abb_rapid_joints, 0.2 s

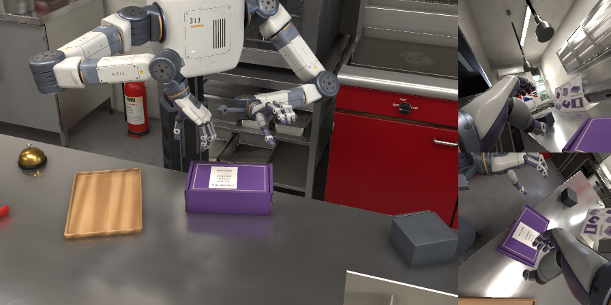R joints 79 60 -74 117 87 -75 -1, 469 -208 193, -12 -21 -97, 54 81 -24, 58, tips 15 11 124, 21 83 125, 4 84 126, -13 84 121, -27 86 109. L joints 34 30 -83 120 -67 -87 98, 502 46 173, 92 -8 -37, -38 -17 -91, 81, tips 15 1 124, 21 -94 125, 4 -94 125, -13 -95 122, -27 -93 108. Torso joints 793. Camera 1658 -684 921, -77 38 -52, 44 90 1
T_ROB_R: MoveAbsJ [78.5,60.3,-73.6,117.1,87.2,-74.9,-0.7], vmax, fine, tool0;
T_ROB_R: g_MoveTo 58.0;
T_ROB_R: Set_thumb [15.3,10.6,124.4];
T_ROB_R: Set_index [20.9,83.5,125.2];
T_ROB_R: Set_middle [3.7,83.6,125.8];
T_ROB_R: Set_ring [-13.0,84.1,121.3];
T_ROB_R: Set_little [-27.3,86.2,109.0];
T_ROB_L: MoveAbsJ [34.1,29.8,-82.8,120.3,-66.7,-86.5,97.9], vmax, fine, tool0;
T_ROB_L: g_MoveTo 80.6;
T_ROB_L: Set_thumb [14.5,1.3,124.4];
T_ROB_L: Set_index [21.1,-94.4,124.9];
T_ROB_L: Set_middle [4.2,-94.3,125.5];
T_ROB_L: Set_ring [-12.7,-94.9,121.6];
T_ROB_L: Set_little [-27.3,-93.5,107.6];
Set_torso [792.7];

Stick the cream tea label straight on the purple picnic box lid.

T_ROB_R: MoveAbsJ [79.4,62.1,-72.4,116.6,89.6,-76.5,-2.9], vmax, fine, tool0;
T_ROB_R: g_MoveTo 58.2;
T_ROB_R: Set_thumb [15.3,10.5,124.4];
T_ROB_R: Set_index [20.8,83.3,125.2];
T_ROB_R: Set_middle [3.7,83.0,125.9];
T_ROB_R: Set_ring [-13.0,84.2,121.3];
T_ROB_L: MoveAbsJ [34.1,29.8,-82.8,120.2,-66.7,-86.5,98.0], vmax, fine, tool0;
T_ROB_L: Set_thumb [14.4,1.6,124.4];
T_ROB_L: Set_index [21.2,-95.0,125.1];
T_ROB_L: Set_middle [4.2,-94.4,125.4];
T_ROB_L: Set_ring [-12.7,-95.0,121.6];
T_ROB_L: Set_little [-28.0,-96.2,106.3];
